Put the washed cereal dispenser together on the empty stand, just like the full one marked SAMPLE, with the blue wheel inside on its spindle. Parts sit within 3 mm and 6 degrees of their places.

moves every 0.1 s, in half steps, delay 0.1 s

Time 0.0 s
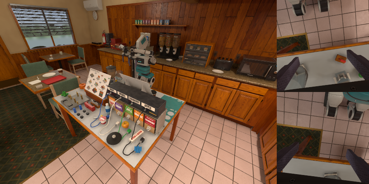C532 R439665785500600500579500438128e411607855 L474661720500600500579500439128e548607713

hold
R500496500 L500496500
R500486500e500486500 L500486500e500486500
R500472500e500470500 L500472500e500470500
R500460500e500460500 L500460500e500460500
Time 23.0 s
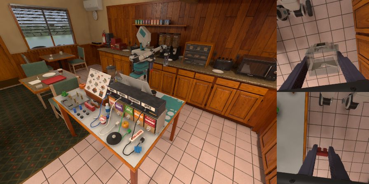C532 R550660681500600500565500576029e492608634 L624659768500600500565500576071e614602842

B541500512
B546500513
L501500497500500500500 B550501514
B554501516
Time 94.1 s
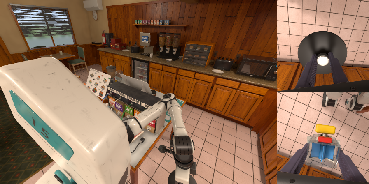C532 R518660223500600500535500594071e475609164 L557659307520598492536500593031e547601387

L501500502500500500500 B565504563
B568504566
B570505568
B571505570
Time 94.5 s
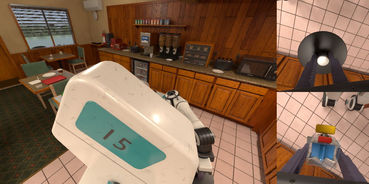C532 R558660230500600500517500599071e527610164 L580659320521598497517500599031e555601397

B572505571
B572504571
B572504570
B571505570
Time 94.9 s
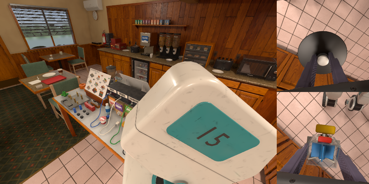C532 R600660247500600500495500600071e584609175 L602659339521598501495500600031e561601409

B570505569
R499498503 B568504567
B566504564
B563504561
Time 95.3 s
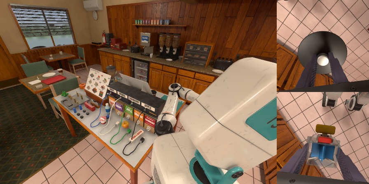C532 R636660271500600500474500597071e636609198 L619659362520598505474500597031e565601421

B560503558
B556502555
B551502551
B547502546
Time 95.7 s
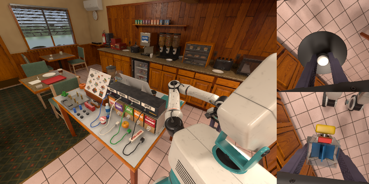C532 R663660298500600500457500590071e676609226 L630659384519598509458500591031e566601432

B542502541
B536501535
R499498498 B530501530
L499498498 B525501524
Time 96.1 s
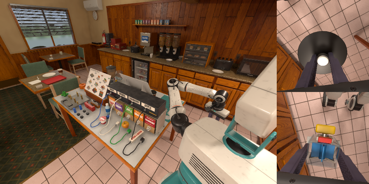C532 R679660319500600500446500584071e701609249 L635660401517598511446500584031e565601440

B519500519
B513500512
R498498496 L500498496 B506500506
B503500502
